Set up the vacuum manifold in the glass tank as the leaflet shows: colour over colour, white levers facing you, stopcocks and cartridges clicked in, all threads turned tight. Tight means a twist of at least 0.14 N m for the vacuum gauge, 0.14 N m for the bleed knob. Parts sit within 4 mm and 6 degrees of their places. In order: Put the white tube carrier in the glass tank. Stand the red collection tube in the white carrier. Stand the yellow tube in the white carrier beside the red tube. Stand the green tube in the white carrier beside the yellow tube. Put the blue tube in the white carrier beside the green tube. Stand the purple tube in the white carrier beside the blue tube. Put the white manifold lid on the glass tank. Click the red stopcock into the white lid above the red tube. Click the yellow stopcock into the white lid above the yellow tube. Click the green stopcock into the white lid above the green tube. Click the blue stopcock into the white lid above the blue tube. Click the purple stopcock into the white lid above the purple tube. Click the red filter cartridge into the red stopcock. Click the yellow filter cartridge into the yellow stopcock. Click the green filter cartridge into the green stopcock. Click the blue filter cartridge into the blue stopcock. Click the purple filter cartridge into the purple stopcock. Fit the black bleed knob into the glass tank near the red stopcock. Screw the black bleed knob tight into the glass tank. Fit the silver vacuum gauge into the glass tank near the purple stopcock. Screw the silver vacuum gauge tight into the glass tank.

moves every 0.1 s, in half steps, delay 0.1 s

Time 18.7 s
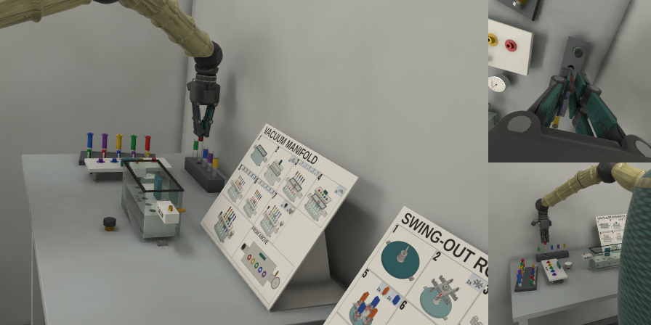C516 R475604692501600500593500538010e418500596

R450462416e497402425
R442464394e494392408
R441464377e488394403
R447466374e483404403
R454468372
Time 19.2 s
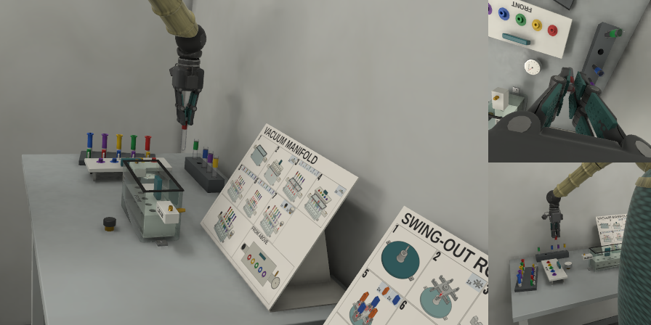C516 R462593668501600500593499538010e415473576

R460466369
R464466368
R465468366
R464468368
R464474371
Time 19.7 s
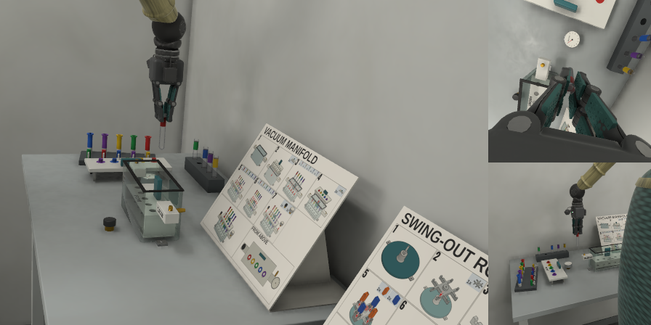C516 R451584633501600501593499538010e409451548

R467500387
R470532410
R482570447
R493594476499500501500
R498582493
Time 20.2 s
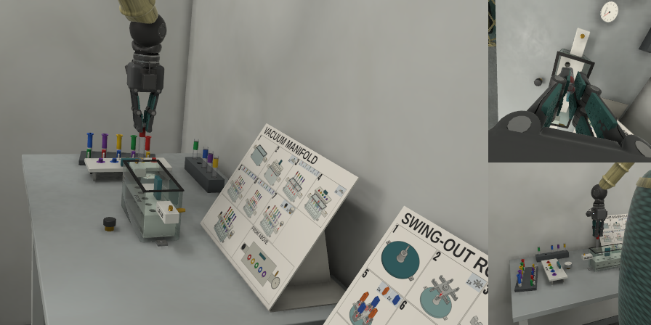C516 R443589606501600501593499538010e405445532

R500552497
R499522499
hold
hold
hold
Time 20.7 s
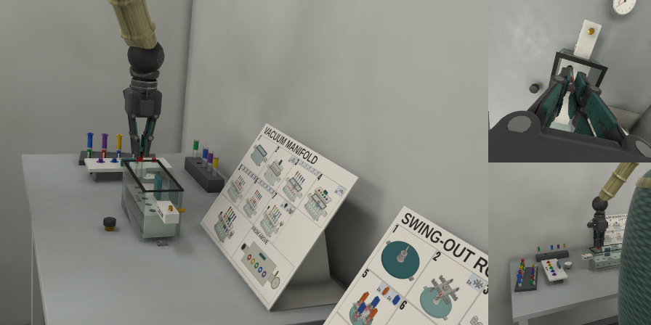C516 R443601605500600500593500538010e410450538

R499500501
hold
R499502501
R500506500
R500512500
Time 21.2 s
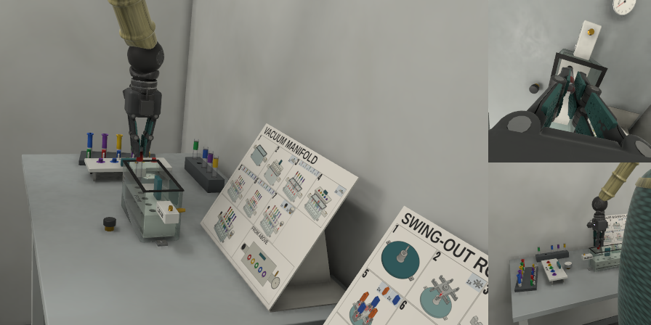C516 R443602605500600500593500538010e410450538

R500518500
R499526501
R499532501
R500536500
R500538500
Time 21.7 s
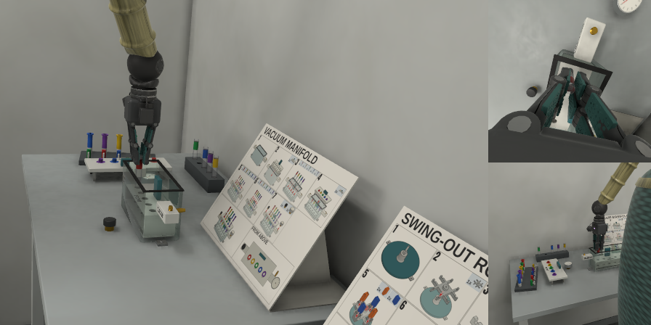C516 R443608605500600500592500538010e412452542

R500532500
R500524500
R497514500
R497508500
hold
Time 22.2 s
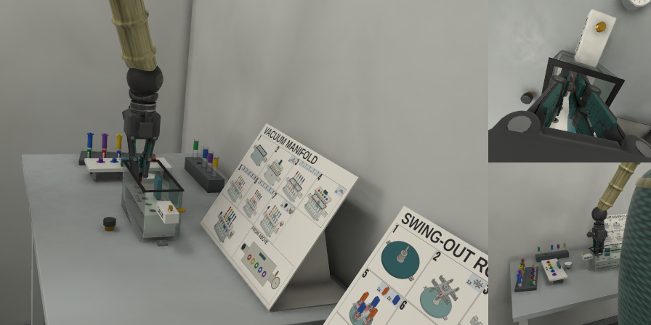C516 R443616605500600500593500538010e414457547

hold
hold
R500500500500500500504
hold
hold
hold
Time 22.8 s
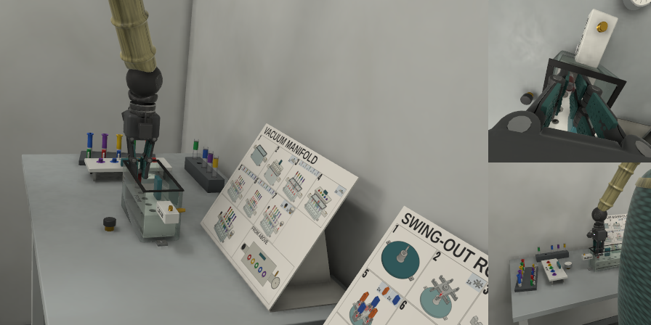C516 R443616605500600500593500538013e415457547

hold
hold
hold
hold
R500482500
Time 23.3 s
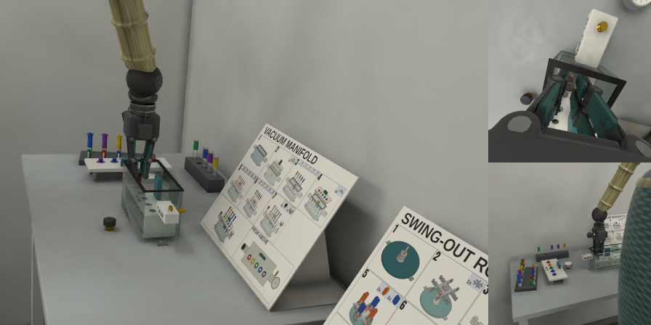C516 R443616605500600500593500538014e415457547

R500462500e492484470
R500444503
R506440508
R525462529
R543490553499500501516
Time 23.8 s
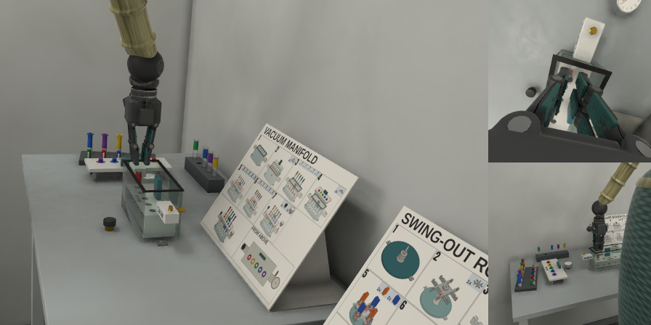C516 R444605606500600500593499538014e412452540

R565508579
R581512598
R587512606
R588510607
R588510607
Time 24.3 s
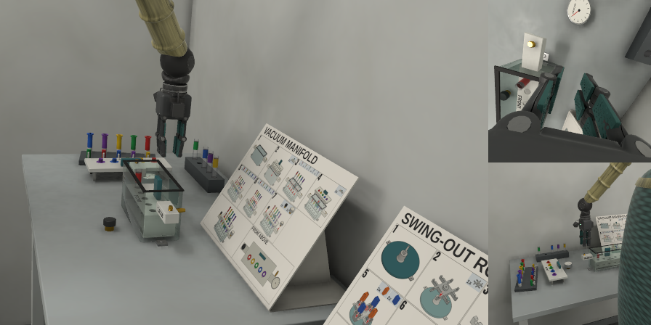C516 R462605627499600499592501538030e420465551

R587512606
R585512602
R575512592
R555514567
R532514542
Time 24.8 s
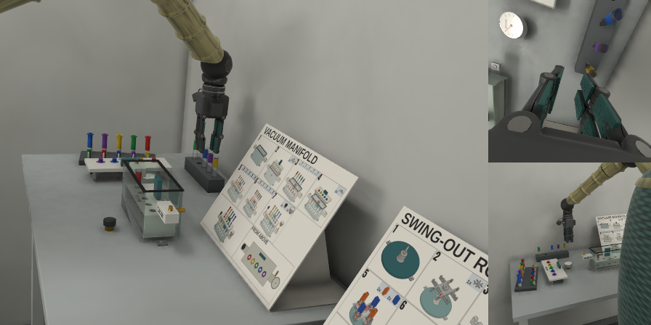C516 R485608655499600499593502538030e428487570

R514508520
hold
hold
hold
R500514500
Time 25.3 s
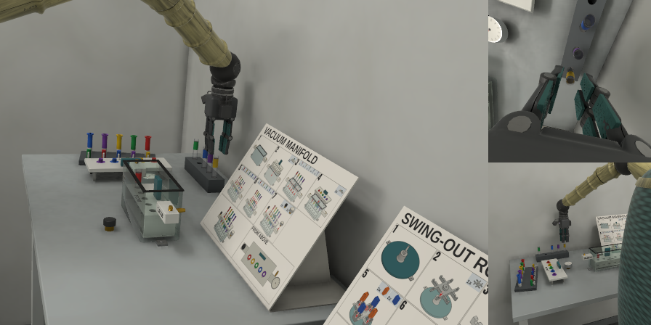C516 R489610660499600500593501538030e429493575

R500526500e507516498
R500530500
R501524501
R500516500501500499500
R499510501
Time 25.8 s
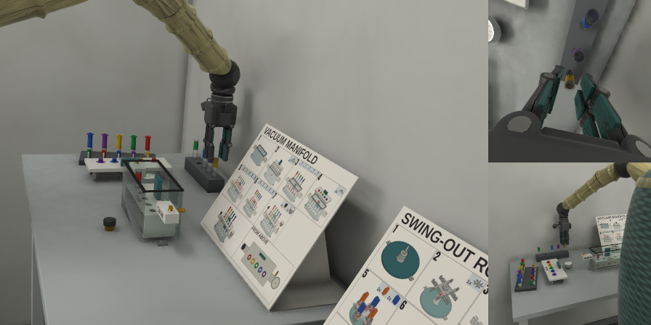C516 R489616661500600500593500538030e430497576

R500504500
hold
R499500499500500500478
hold
hold
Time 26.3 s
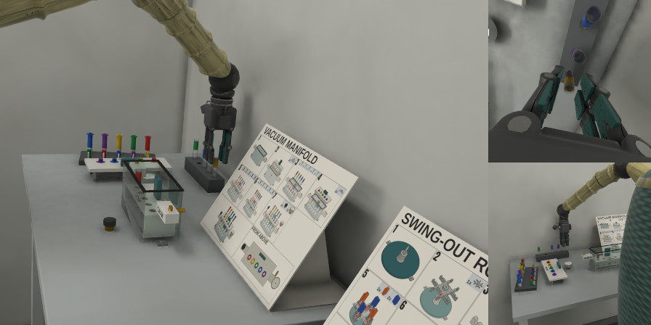C516 R489617661500600500593500538027e430498576

hold
hold
R500498500500500500497
hold
hold
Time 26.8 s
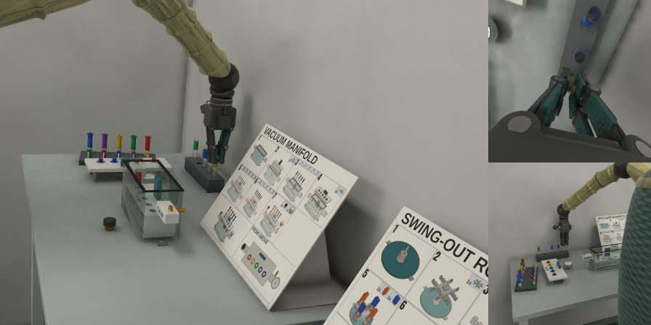C516 R489617660500600500593500538010e430497576

hold
R499484501
R499464501
R499430499
R496404493
R485394478
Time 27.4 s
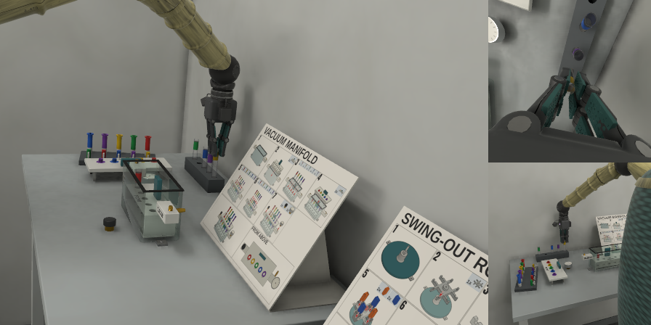C516 R489609660500600500592500538010e429493574

R472402454
R459424424e479414424
R447450402e479416410
R443468389e476420404
R441474385e473428404
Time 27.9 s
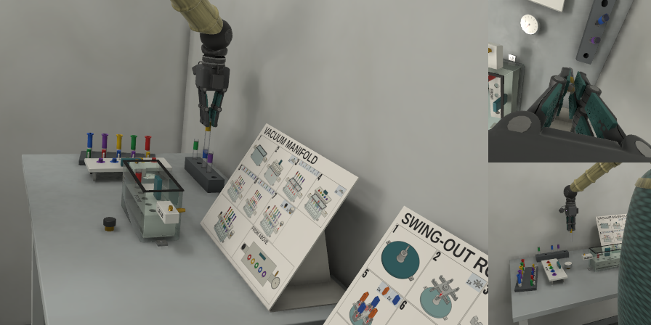C516 R481587645501600501593499538010e422470557

R439478385e469434406
R437480387e466440409
R432482389e462444410
R425492397e459452419
R422520405e466464440
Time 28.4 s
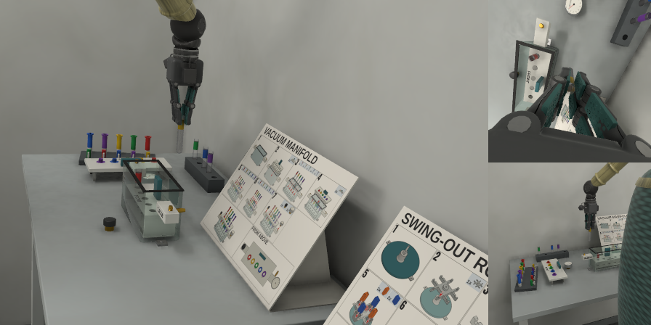C516 R464581615501600501593499538010e413452531

R425550422e480480469
R443578447e500500503
R464588471e517518528
R484572488e522522532
R494544497e516518524
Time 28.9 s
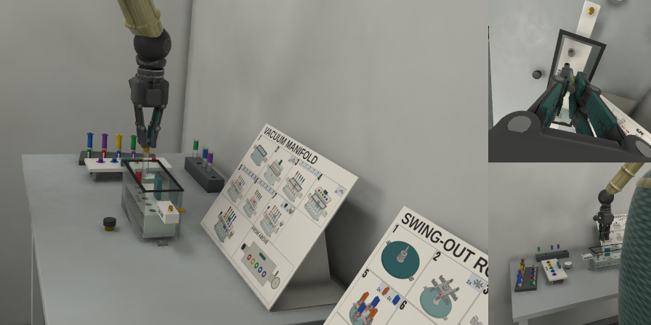C516 R448595596501600501593499538010e410448526

R497518500e509508511
R497504500e503502503
hold
R500500500
hold
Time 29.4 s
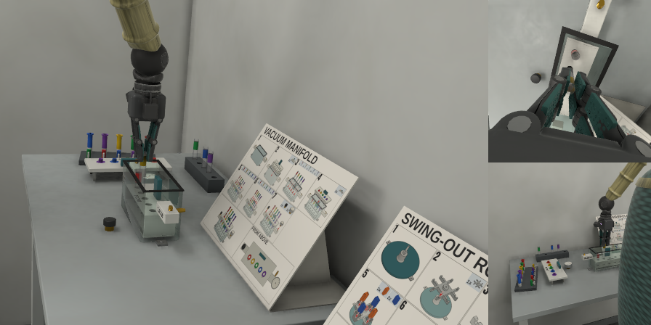C516 R447602596500600500593500538010e412450529

hold
R500502500
R500506500
R500512500
R500516500
R500524500
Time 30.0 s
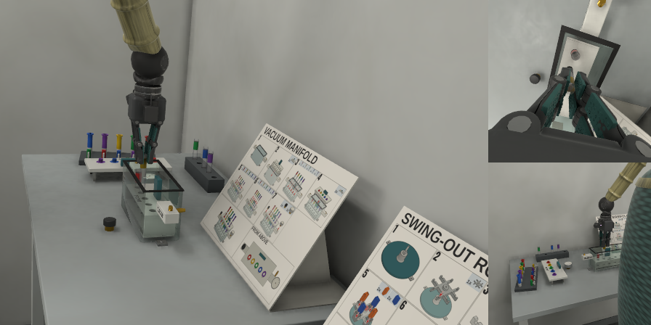C516 R447604596500600500592500538010e412451529

R499534501
R499538501
R499538501
R497532500
R499524499
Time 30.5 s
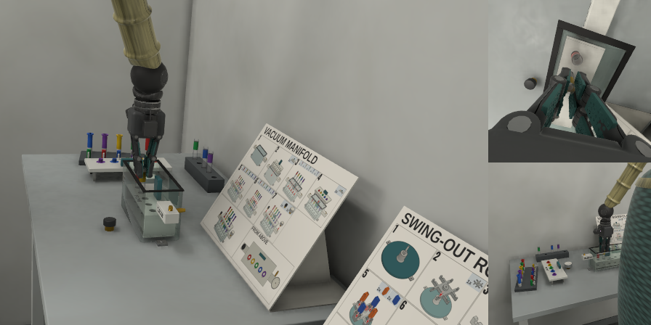C516 R447613596500600500592500538010e416455535

R500514500
R500508500
R500504500
hold
hold
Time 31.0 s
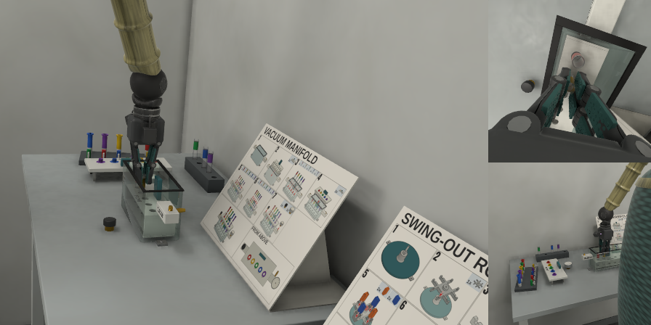C516 R447616596500600500592500538010e417457538

R500500500500500500504
hold
hold
hold
R499498501
hold
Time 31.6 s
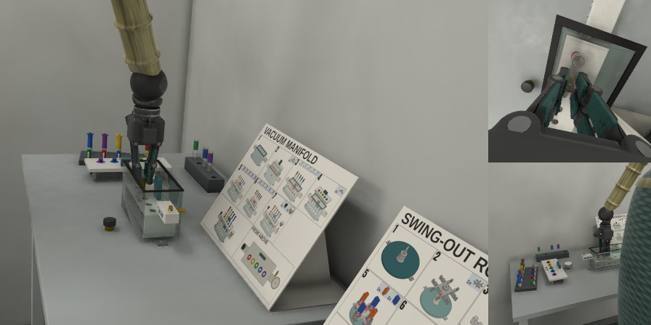C516 R447616596500600500592500538014e418457537

hold
hold
hold
hold
R500484500
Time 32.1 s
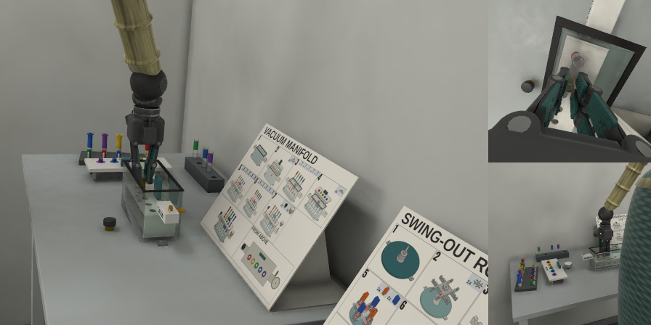C516 R447616596500600500592500538014e417457538

R500466500
R499446501
R499440507
R505458530
R512484556499500501516
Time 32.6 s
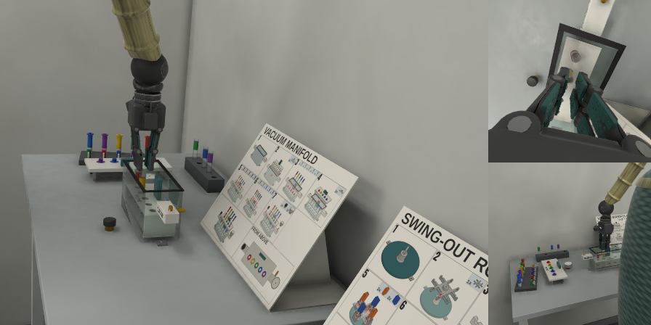C516 R447606596500600501593500538014e413452532

R521502590
R527508616
R529510625e521544582
R529508628501500499500e518548585
R531508630e516552585
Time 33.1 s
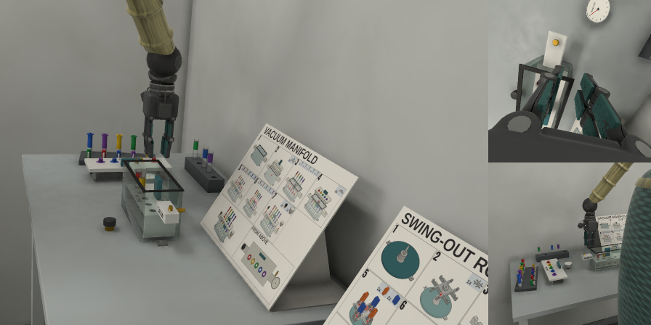C516 R453605621499600499593501538030e417459547

R531510630e513556585
R529510628e509560586
R529508631e506564586
R529508631e503570586
R529510628e499574588
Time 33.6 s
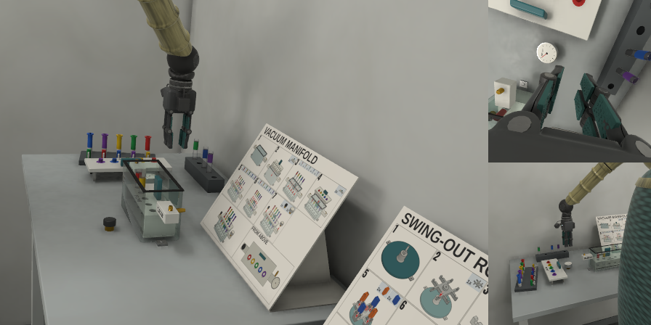C516 R460607653499600499593501538030e420476571

R531510630e495584589
R529508628e493592588
R528508621
R526508608
R518506579
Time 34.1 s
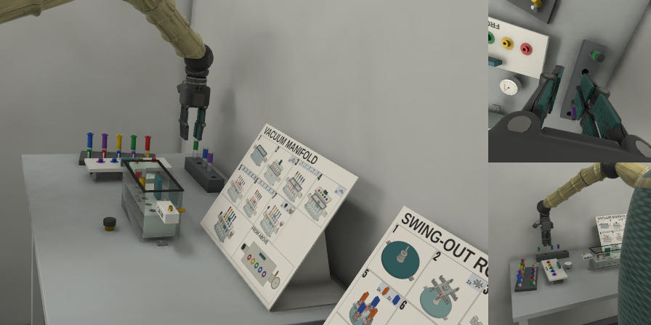C516 R469609691499600499593501538030e419500595

R511504549
R506500523
hold
hold
hold
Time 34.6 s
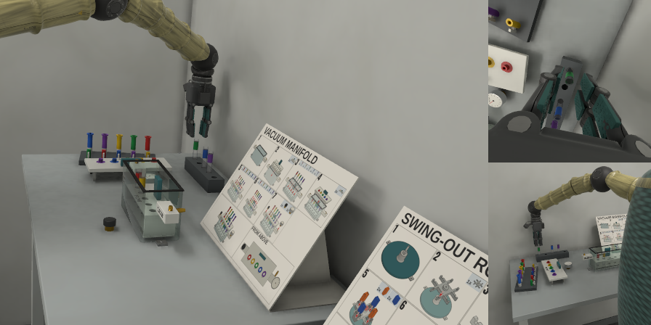C516 R471610703500600500593500538030e416512604

R501514499
R501526499
R500530500
R500526500
R500518500
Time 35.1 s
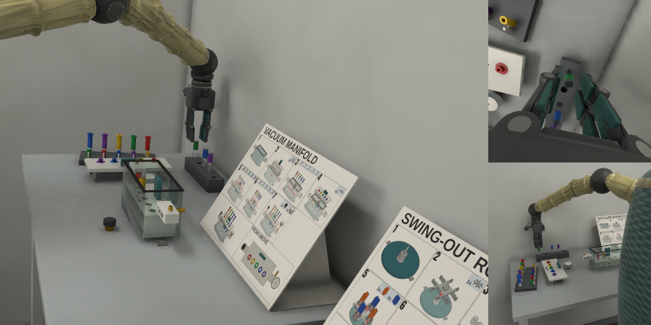C516 R472615703500600500593500538030e416514605

R500508500
hold
R499502499499500499478
hold
hold
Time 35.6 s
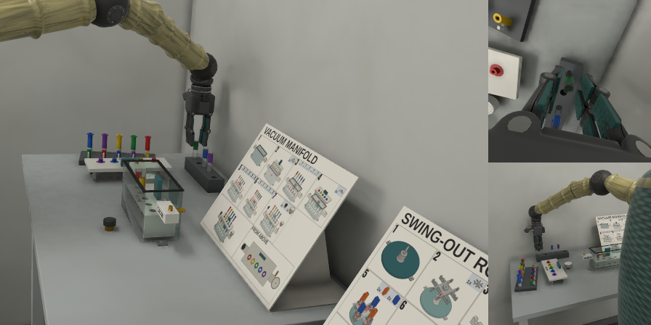C516 R472617703500600500593500538030e416516605

R500498500
hold
hold
R500500500500500500497
hold
hold
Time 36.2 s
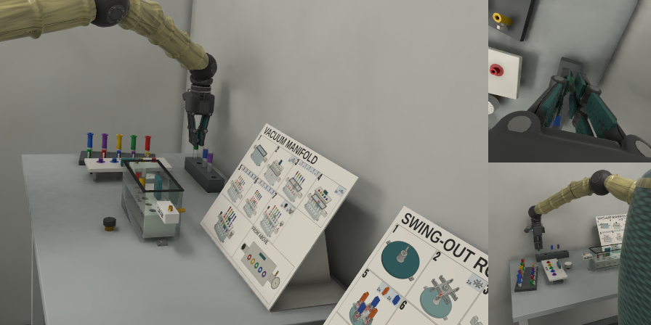C516 R471617703500600500593500538010e416516606

hold
hold
R499482501
R500462500
R499432499
R497410492
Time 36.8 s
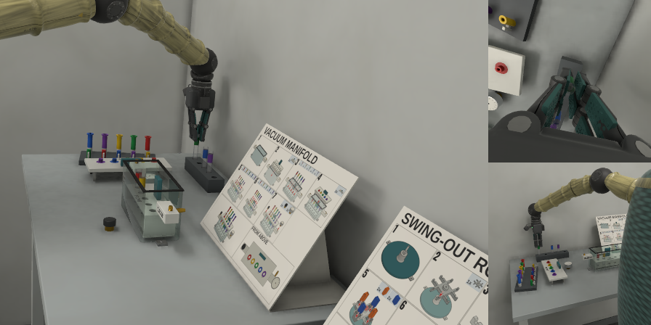C516 R472612703500600500593500538010e416514605

R494412472
R489430448
R482456415e514404422
R477472389
R471478375
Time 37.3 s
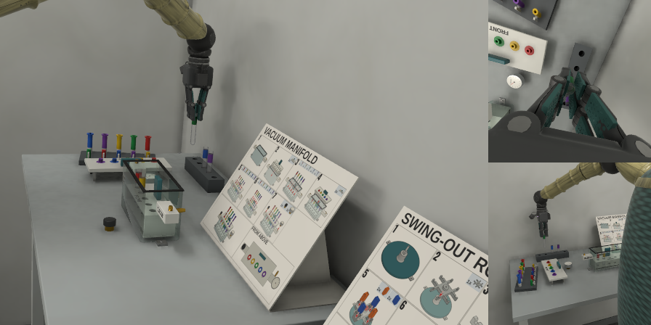C516 R468594689501600500593499538010e416492593

R465478372
R464478373
R465480372
R467480370
R468480369
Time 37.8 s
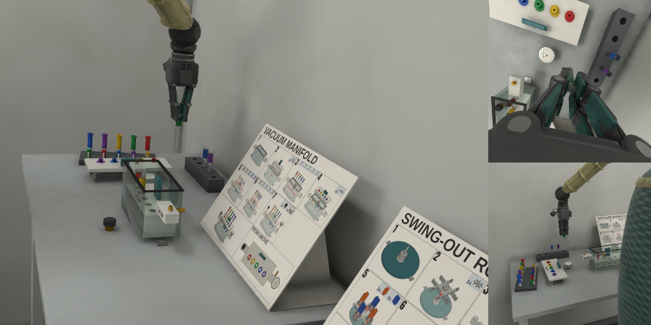C516 R460588654501600500593499538010e415466566

R469480370
R471480372
R475480370499500501500e484458390
R481480367
R485482366
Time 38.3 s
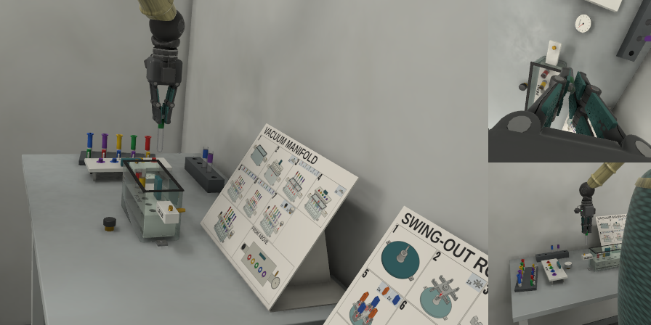C516 R452583619501600501593499538010e410450538

R489490370
R494514386
R500544408
R505576441
R504592470
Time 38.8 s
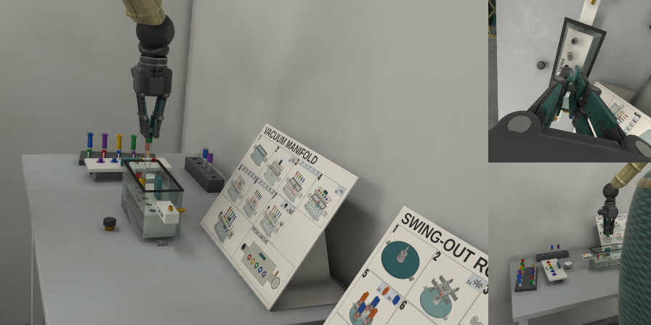C516 R451587589501600501593499538010e407445514

R501576490
R499544499
R497518500500500500500
hold
R500500500
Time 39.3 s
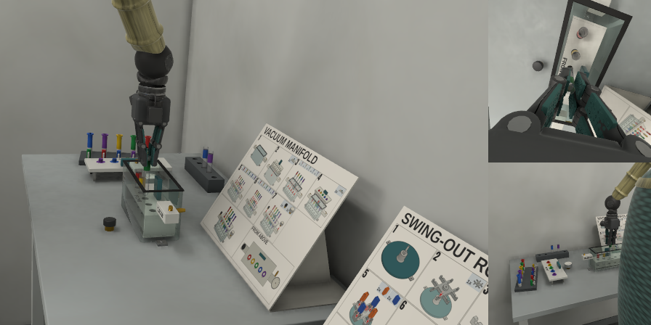C516 R451601587500600500593500538010e413451520

hold
R499500501
R500502503
R500508500
R500512500
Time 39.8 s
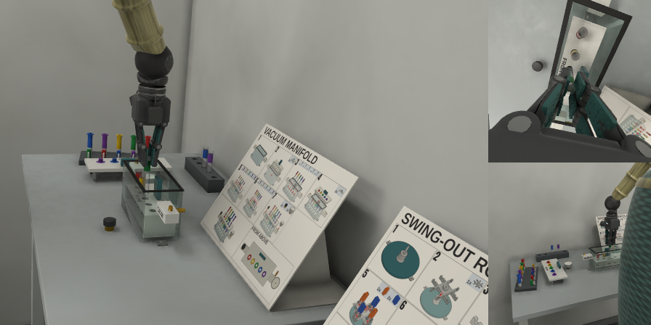C516 R451602587500600500593500538010e413451520

R500516500
R500524500
R500532500
R500538500e519520518
R499538501e519520518
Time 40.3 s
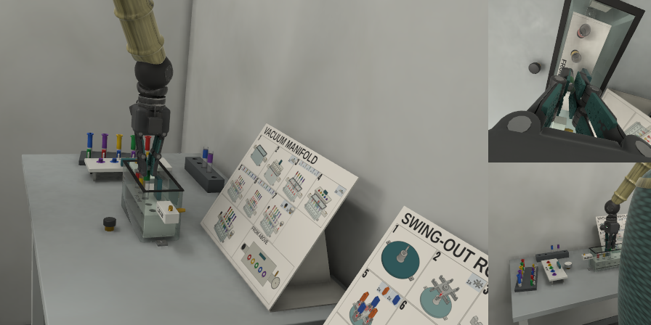C516 R451609587500600500593500538010e416454523

R499532501
R500524500
R500516500
R500508500
hold
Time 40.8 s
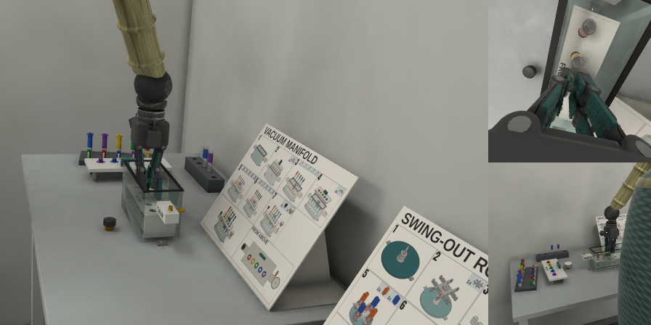C516 R451616587500600500593500538010e420458527

hold
R497500500500500500504
hold
hold
hold
hold
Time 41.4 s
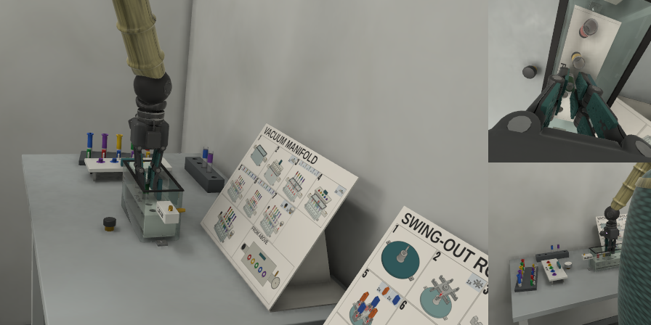C516 R451616587500600500593500538014e420458528

hold
hold
R500482500
R501464501
R500446503
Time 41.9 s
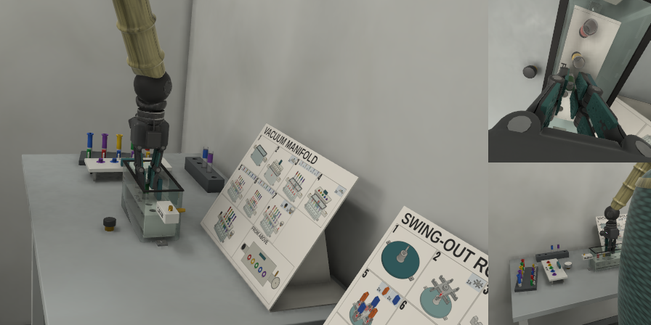C516 R451615587500600500593500538014e419458527

R502438510
R509456534
R518482562500500500516
R530498593
R537500617
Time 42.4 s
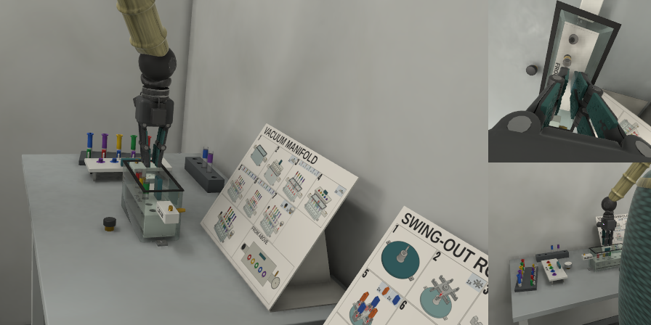C516 R453603594500600500593499538019e416454525

R538500628
R538500628e524546582
R540500631e523552583
R542500629e517554586
R541500631e513556587
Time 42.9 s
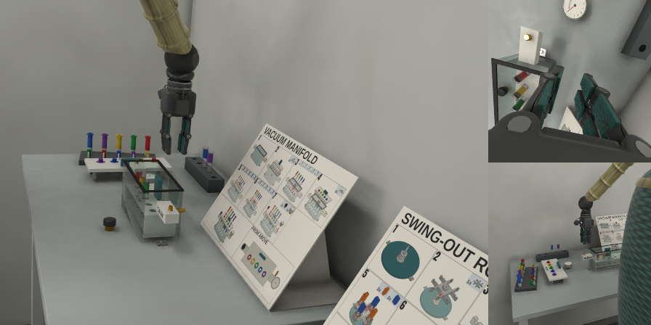C516 R464603627500600499593500538030e422466548

R539500632e510562590
R539500632e507568593
R539502629e503574592
R539512621
R534524611
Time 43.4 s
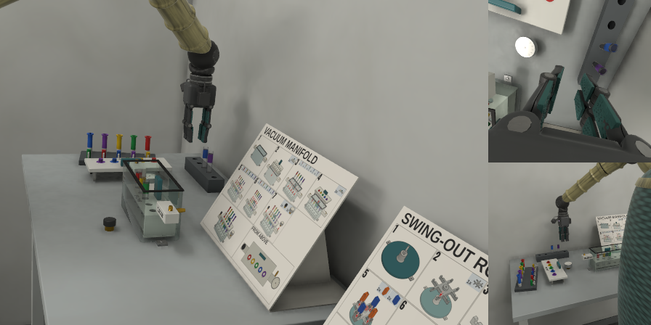C516 R474603663499600499593501538030e425484572

R526532583
R518536551
R509522520
R503506503
hold
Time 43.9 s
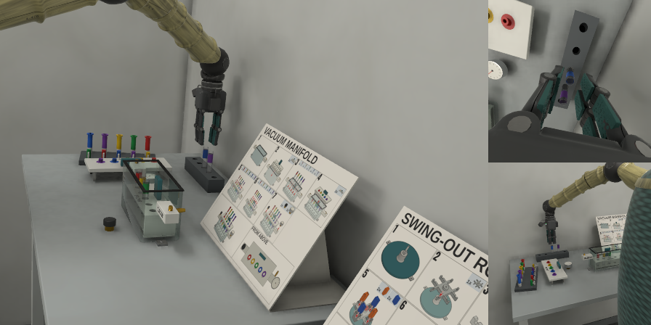C516 R480610682499600500593501538030e424502588

R500500500
R501504501
R500514500
R500524500
R500528500
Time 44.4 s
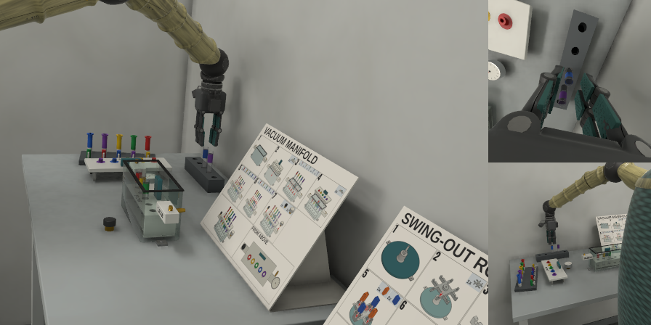C516 R480611682500600500593500538030e424502589

R500526500
R500518500
R500510500
hold
hold
